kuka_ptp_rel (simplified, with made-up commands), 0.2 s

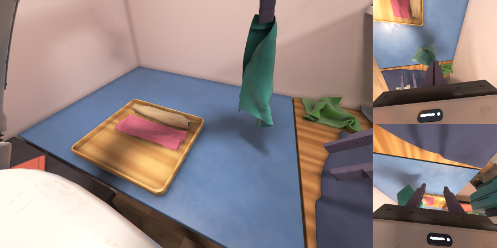R joints 98 51 -84 96 126 -77 -52, 457 -116 136, -7 61 -79, -99 -12 0, 60. L joints 137 23 -97 71 114 -94 -21, 526 105 359, 40 -11 -91, 88 34 34, 2. Torso joints 202. Base. Head 32 42. Camera 141 44 398, 63 39 -67, 53 -85 0

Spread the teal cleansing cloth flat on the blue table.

R: PTP_REL {A1 0.13, A2 -0.02, A3 0.06, A4 -0.10, A5 0.10, A6 -0.15, A7 0.04}
L: PTP_REL {A1 1.31, A2 0.35, A3 1.52, A4 4.38, A5 2.34, A6 -1.97, A7 -1.37}
L: GRIP(3.1)
SET_torso({t1 -1.4})
